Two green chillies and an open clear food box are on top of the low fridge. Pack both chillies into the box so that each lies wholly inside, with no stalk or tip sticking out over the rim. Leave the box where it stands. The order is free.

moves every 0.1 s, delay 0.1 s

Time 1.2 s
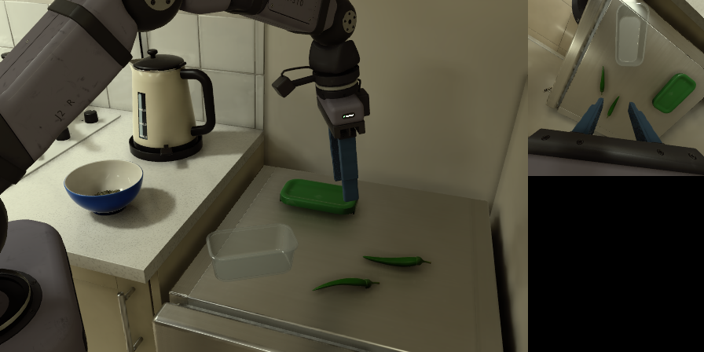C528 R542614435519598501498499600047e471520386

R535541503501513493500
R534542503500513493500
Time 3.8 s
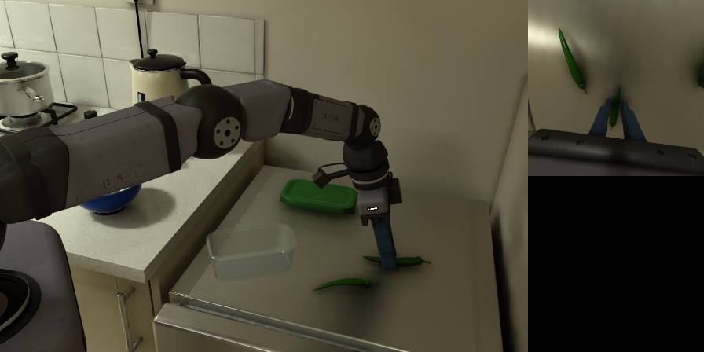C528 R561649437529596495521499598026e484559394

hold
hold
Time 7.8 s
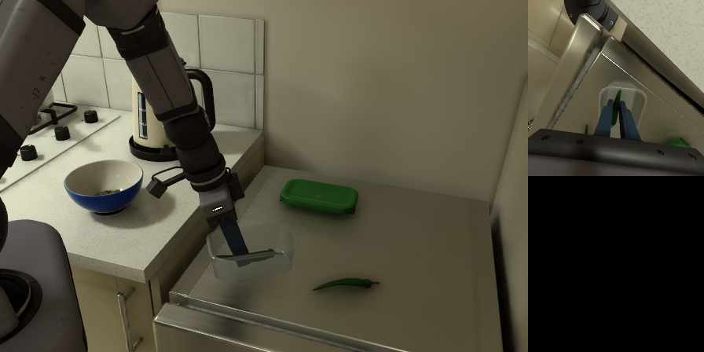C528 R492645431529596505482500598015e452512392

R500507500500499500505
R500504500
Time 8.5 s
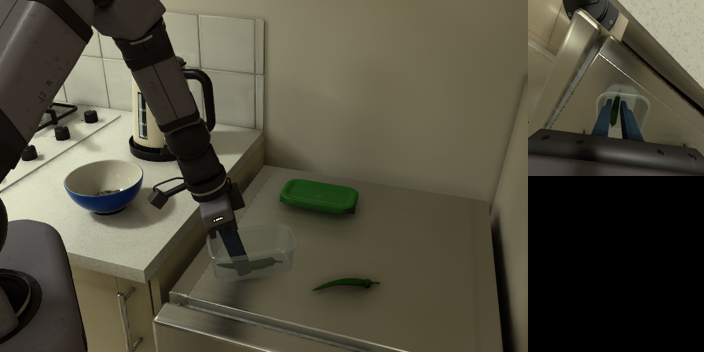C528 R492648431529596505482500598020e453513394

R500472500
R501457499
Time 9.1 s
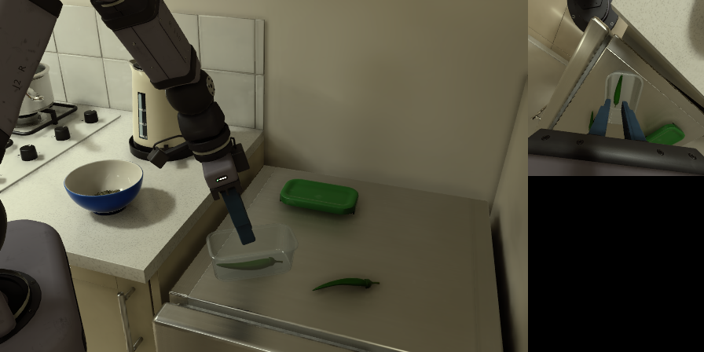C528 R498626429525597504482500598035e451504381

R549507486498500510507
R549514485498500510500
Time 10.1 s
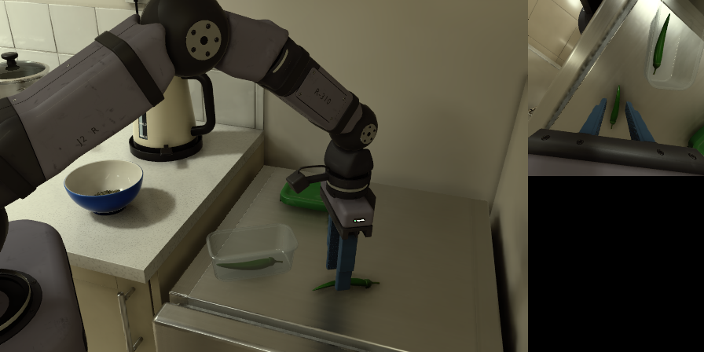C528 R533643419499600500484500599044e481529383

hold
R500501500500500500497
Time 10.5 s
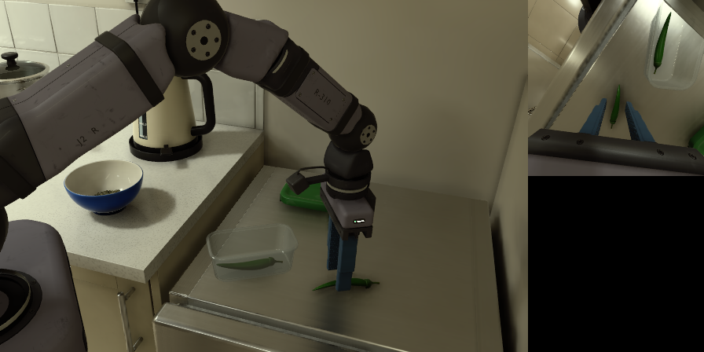C528 R533644419500600500484500599041e481530383

R504514503
R502510502500500500497
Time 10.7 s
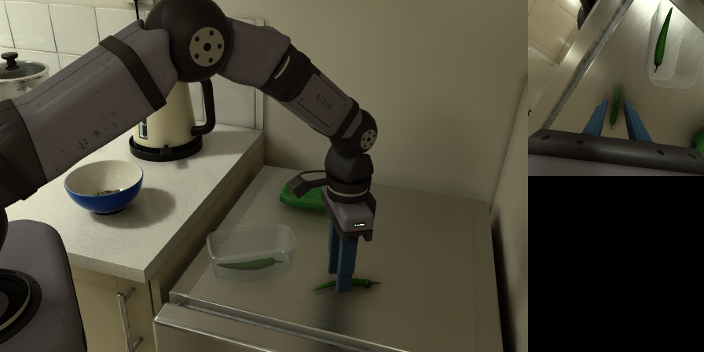C528 R534647420500600500486500599038e482532384

R500507500500500500500
R500505499500500500497
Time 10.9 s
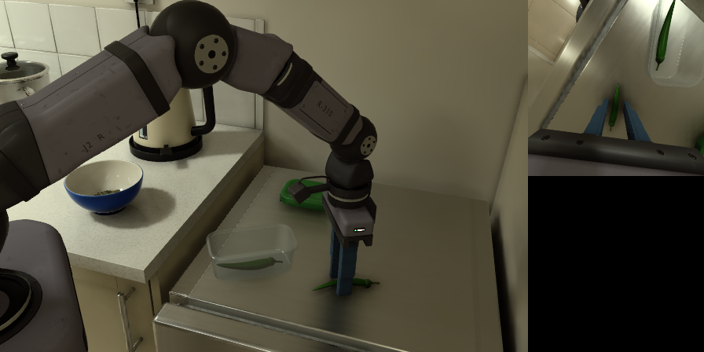C528 R534649420500600500485500599035e482534385

R500502500
R500501500500500500497
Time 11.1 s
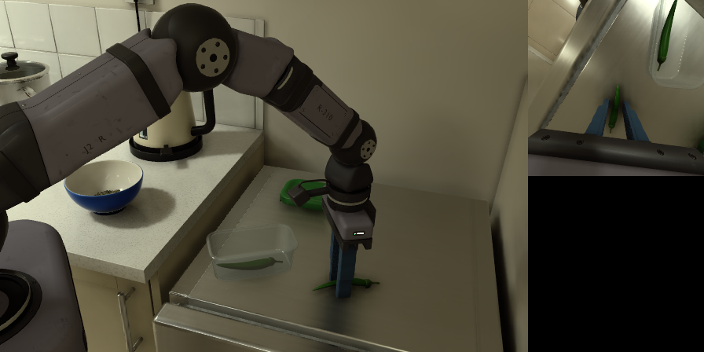C528 R534650420500600500485500599032e483534385

hold
R500500500500500500497
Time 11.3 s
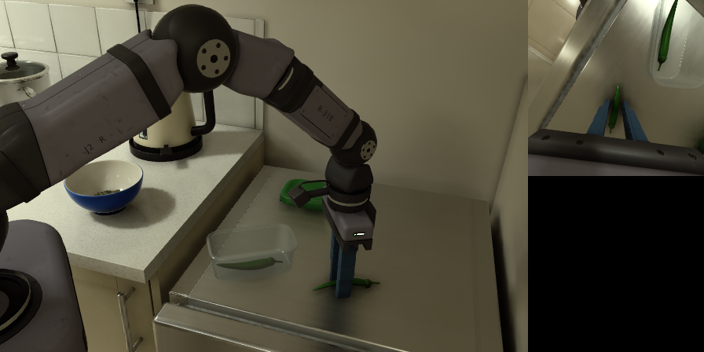C528 R534650420500600500485500599029e483534385

hold
R500500500500500500497
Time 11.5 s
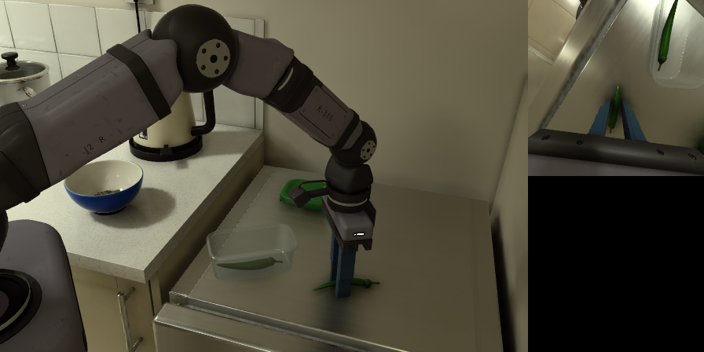C528 R534650420500600500485500599026e483534385

hold
R500500500500500500497
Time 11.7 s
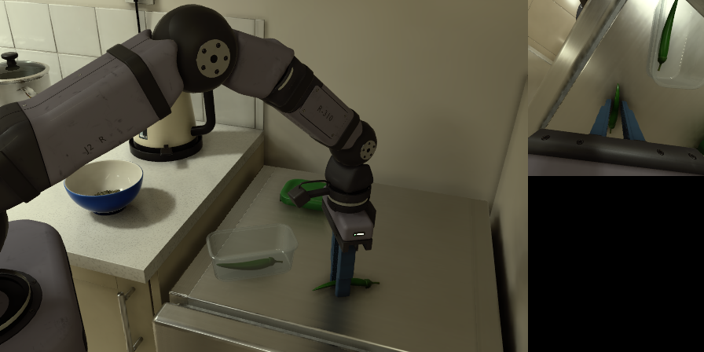C528 R534650420500600500485500599023e483534385

hold
R500500500500500500497
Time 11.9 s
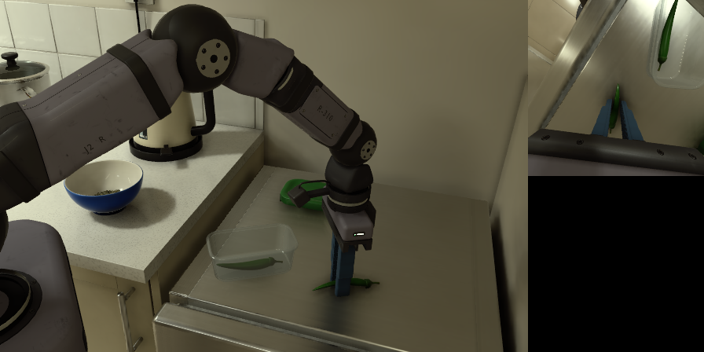C528 R534650420500600500485500599020e483534385

hold
R500500500500500500497
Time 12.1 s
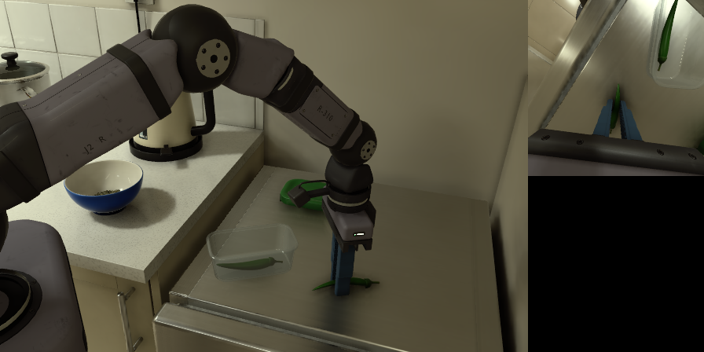C528 R534650420500600500485500599017e483534385

hold
R500500500500500500497
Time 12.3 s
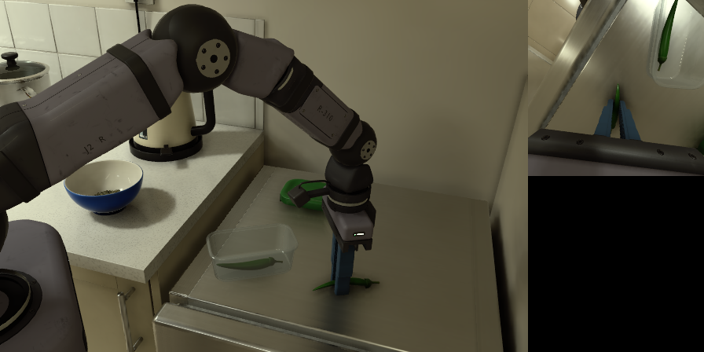C528 R534650420500600500485500599013e483534385

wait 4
R500489500
R499476501
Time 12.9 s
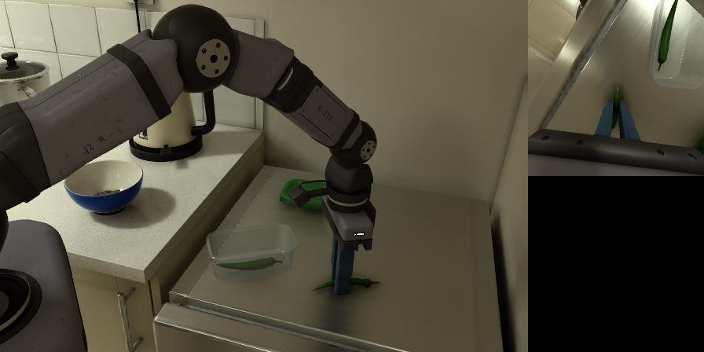C528 R534649420500600500485500599013e482533384

R494463502
R487458504500499500500
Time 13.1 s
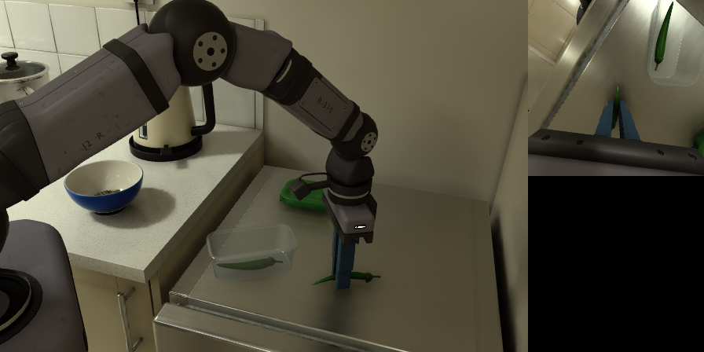C528 R533641420500600500485500599013e480528383

R477461509500498500500
R466469513
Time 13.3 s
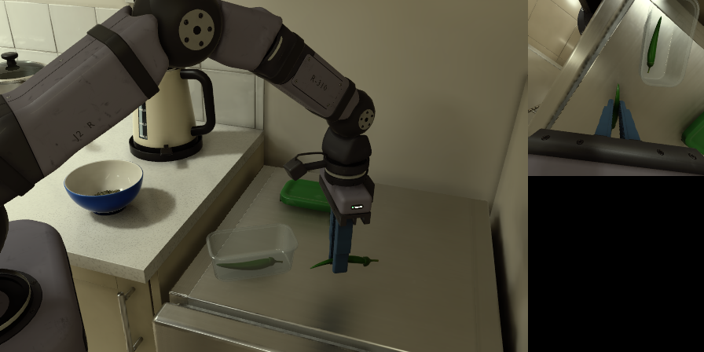C528 R531633421501600500484500599013e475522383

R459480516500499500500
R455490517500498501500
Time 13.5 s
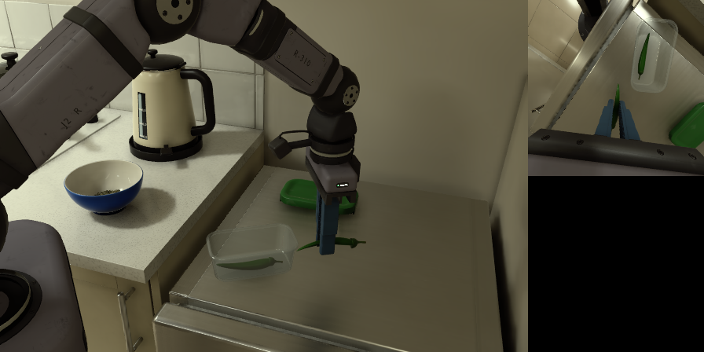C528 R520627426501600500483500599013e469516383

R453498517500498501500
R454501518500498501500
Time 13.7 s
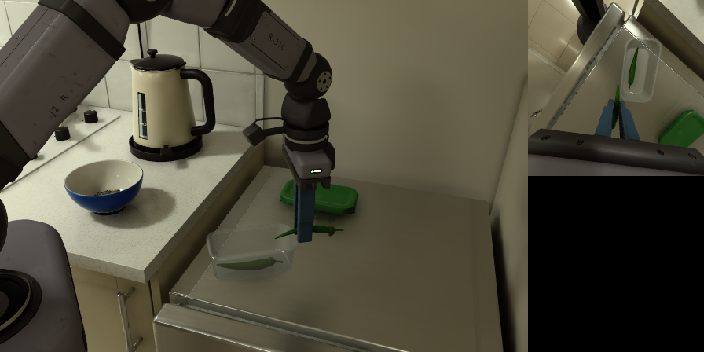C528 R513626428501600500482500598013e464513384

R454503518
R457505517500499500500
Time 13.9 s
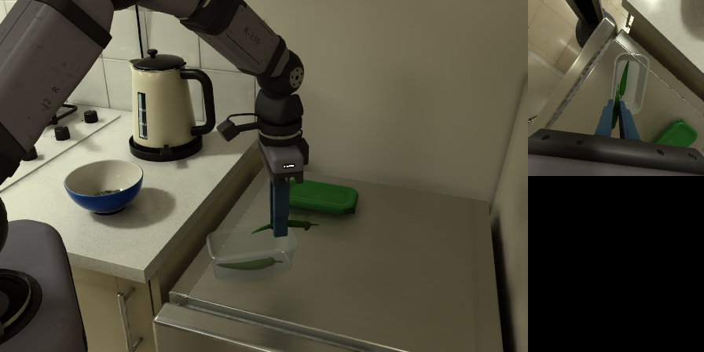C528 R503626432501600500481500598013e459511385

R467507513500499500500
R478508508
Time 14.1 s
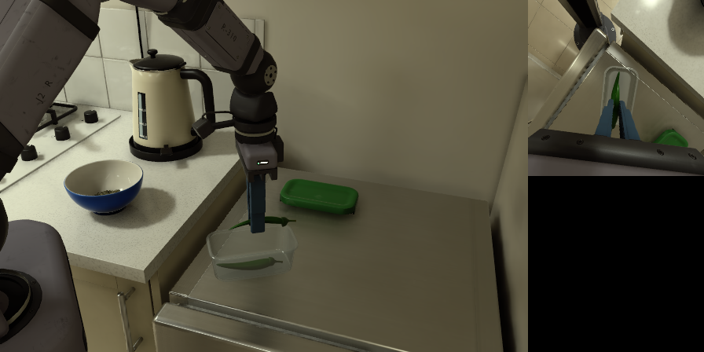C528 R492628436501600500480501598013e456510387

R490506504
hold
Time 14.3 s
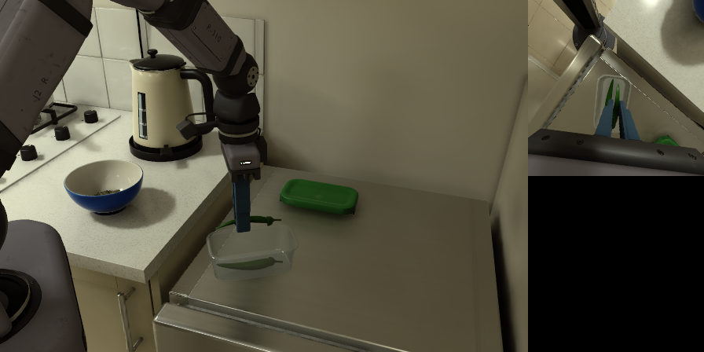C528 R490629437501600500480501598013e455510388

hold
hold
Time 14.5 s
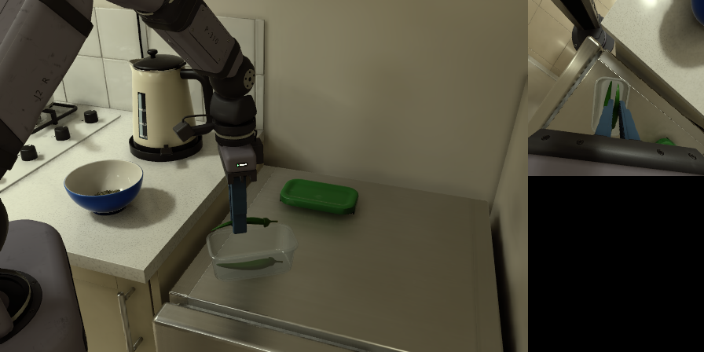C528 R490629437501600500480500598013e455510388

R500500500
R500503500
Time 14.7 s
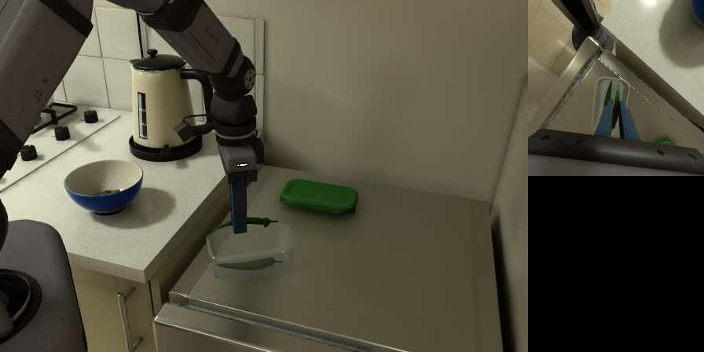C528 R490629437501600500480500598013e455510388

R502516500500500501500
R503529500501499501500
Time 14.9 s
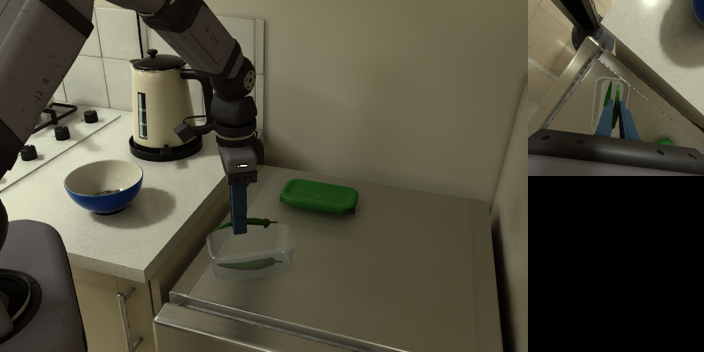C528 R490632437500600500480500598013e456512389

R503533500
R501529500500500500500
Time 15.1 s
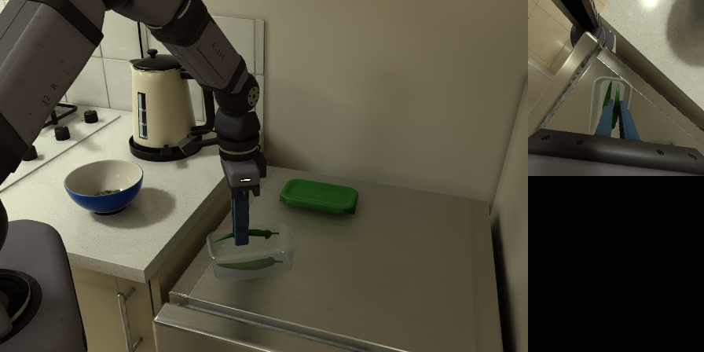C528 R490640437499600500479499598013e459515391

R500519500
R500511501500500500505
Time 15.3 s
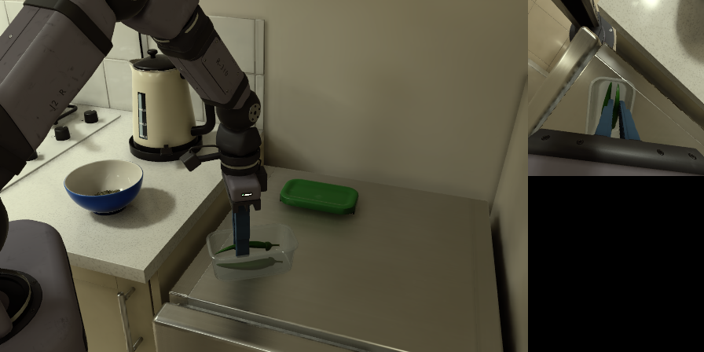C528 R490645437499600500479500598017e460518393

R500505500
hold
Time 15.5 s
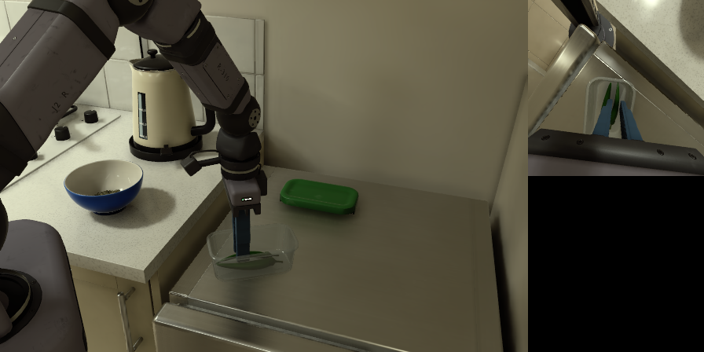C528 R490645437500600500479500598018e460518394

R500503499500500500500
hold
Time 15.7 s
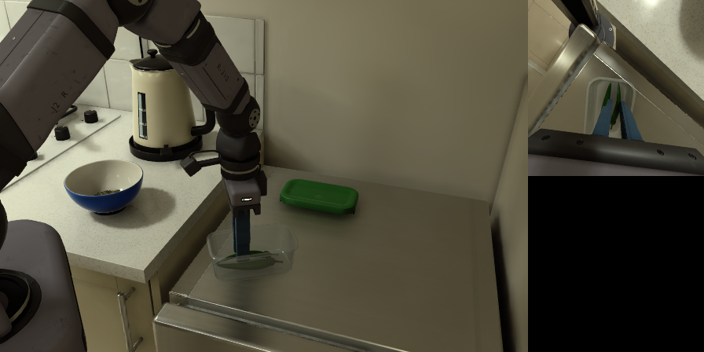C528 R490645437500600500479500598018e460518394

hold
R500487499
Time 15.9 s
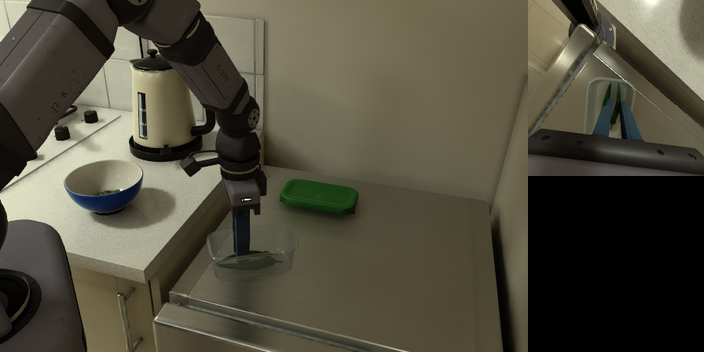C528 R490645437500600500479500598018e460518394

R500471499
R499456498
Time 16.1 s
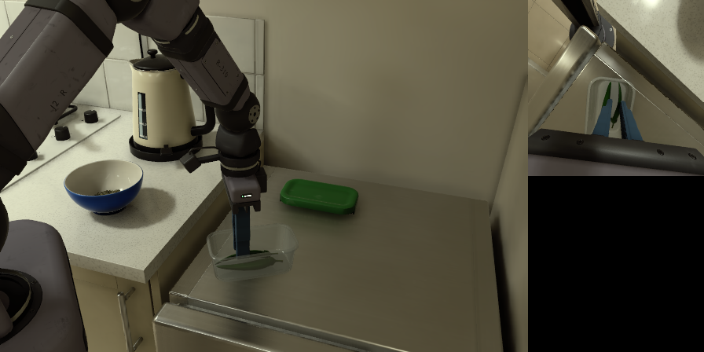C528 R491639437500600500479500598018e458515391

R496450495500500500537
R491450488
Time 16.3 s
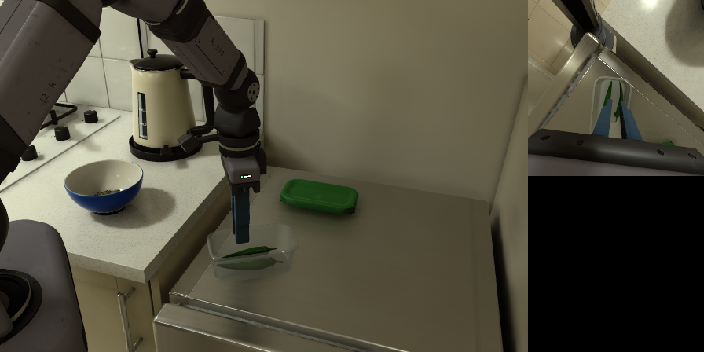C528 R490628436500600501479499598026e455509387

R486455481500500500540
R484464478499500500525
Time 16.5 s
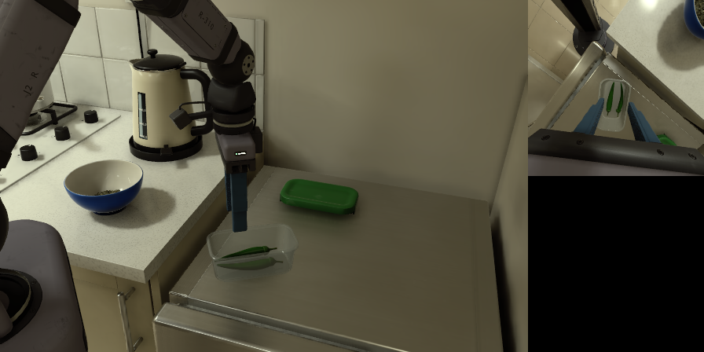C528 R486616431500600501479499598079e450503380

R486473480
R492486488
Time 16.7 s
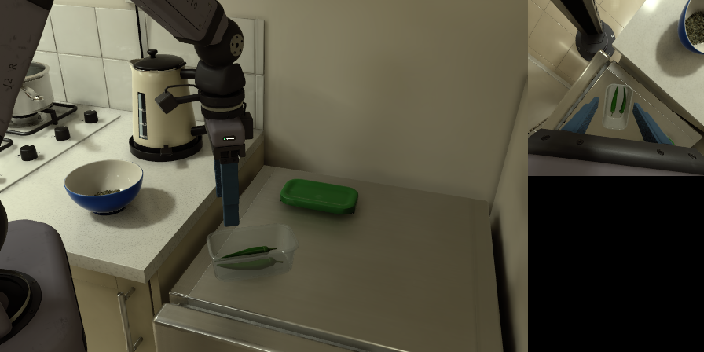C528 R483611427501600501479500598081e446499375

R497496496500500501500
hold
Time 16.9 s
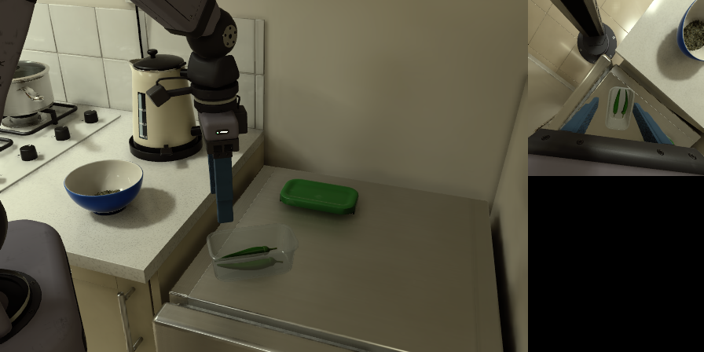C528 R483611427500600501479499598081e445499373

hold
hold
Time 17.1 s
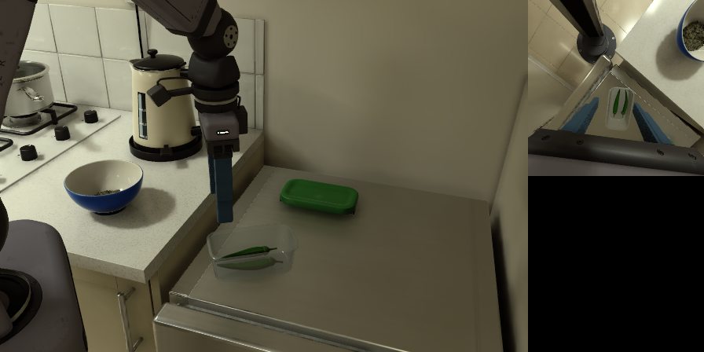C528 R483611427500600501479499598081e445499374

hold
hold
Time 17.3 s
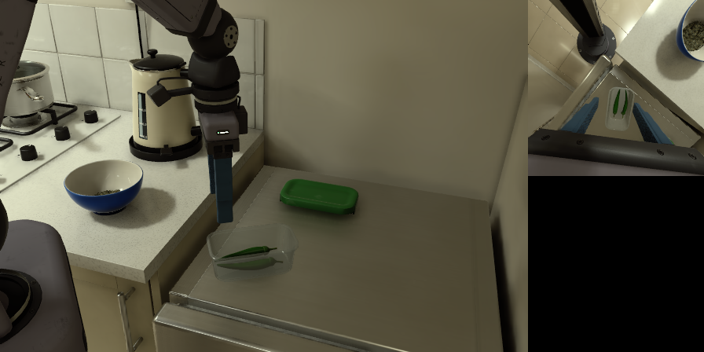C528 R483611427500600501479499598081e446499374

hold
hold
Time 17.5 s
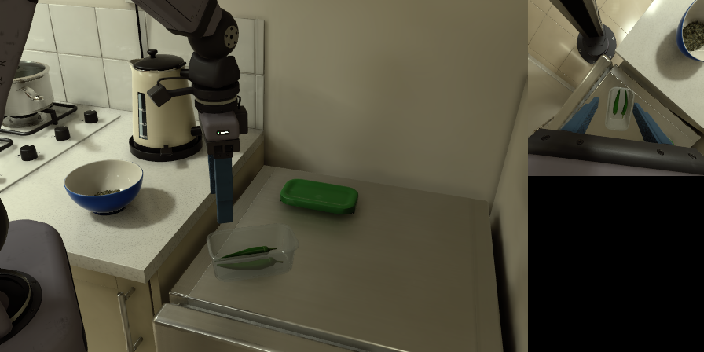C528 R483611427500600501479499598081e446499374

hold
hold
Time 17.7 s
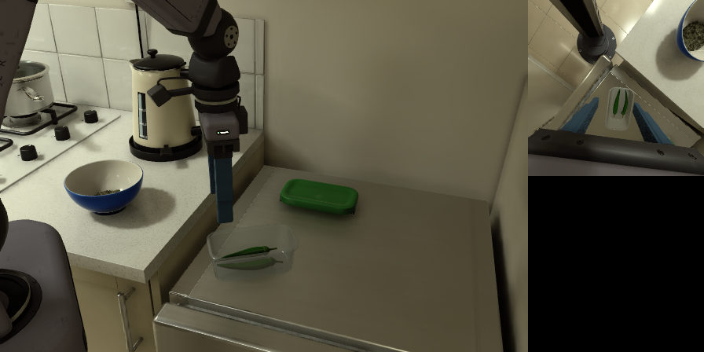C528 R483611427500600501479499598081e446499374

done
